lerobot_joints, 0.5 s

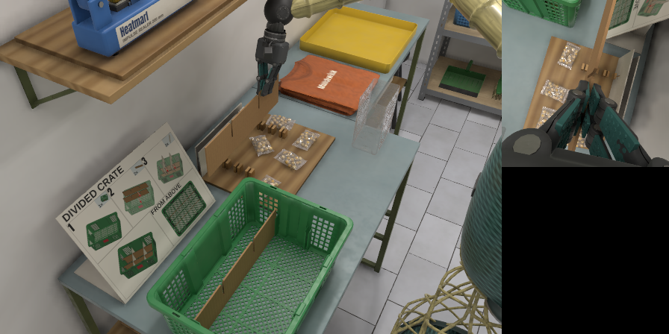R joints 109 40 68 89 120 67 -50, 834 -139 297, 0 34 -94, 100 1 1, 3. Torso joints 711. Camera 234 889 1134, 39 -60 -70, -85 -52 -2
{"j1.pos": 109.0, "j2.pos": 39.8, "j3.pos": 67.7, "j4.pos": 89.1, "j5.pos": 119.8, "j6.pos": 66.9, "j7.pos": -49.7, "grip.pos": 3, "t1.pos": 711.3}

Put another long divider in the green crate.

{"j1.pos": 112.3, "j2.pos": 37.5, "j3.pos": 67.5, "j4.pos": 100.3, "j5.pos": 117.9, "j6.pos": 62.2, "j7.pos": -37.0, "grip.pos": 0, "t1.pos": 711.3}
